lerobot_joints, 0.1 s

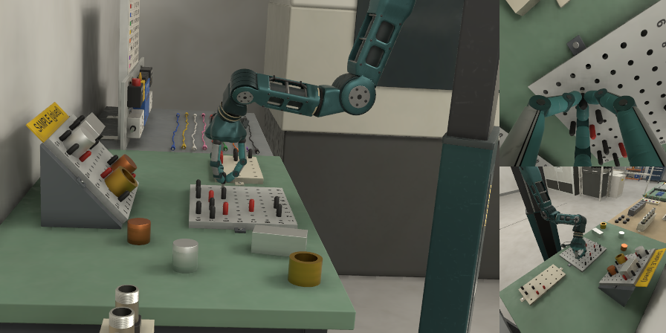R joints -35 11 89 -37 -85 -112, 435 165 56, 0 0 -100, -82 57 0, 6, tips 0 -11 151, 10 6 151, -10 6 151. Torso joints 811. Base. Camera -238 1686 499, 36 -90 -24, -92 -38 6
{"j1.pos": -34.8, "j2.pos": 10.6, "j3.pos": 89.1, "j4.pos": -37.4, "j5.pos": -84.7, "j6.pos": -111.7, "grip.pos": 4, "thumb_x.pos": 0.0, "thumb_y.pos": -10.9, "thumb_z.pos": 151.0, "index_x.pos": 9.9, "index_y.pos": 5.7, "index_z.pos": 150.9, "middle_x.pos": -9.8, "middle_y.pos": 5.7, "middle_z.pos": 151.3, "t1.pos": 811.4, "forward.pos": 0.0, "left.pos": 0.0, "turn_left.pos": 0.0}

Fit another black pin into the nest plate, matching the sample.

{"j1.pos": -34.7, "j2.pos": 10.5, "j3.pos": 88.5, "j4.pos": -37.4, "j5.pos": -84.1, "j6.pos": -111.3, "grip.pos": 2, "thumb_x.pos": 0.0, "thumb_y.pos": 4.3, "thumb_z.pos": 142.0, "index_x.pos": -9.1, "index_y.pos": -6.3, "index_z.pos": 137.9, "middle_x.pos": 11.2, "middle_y.pos": -7.3, "middle_z.pos": 136.3, "t1.pos": 811.4, "forward.pos": 0.2, "left.pos": 0.0, "turn_left.pos": 0.0}
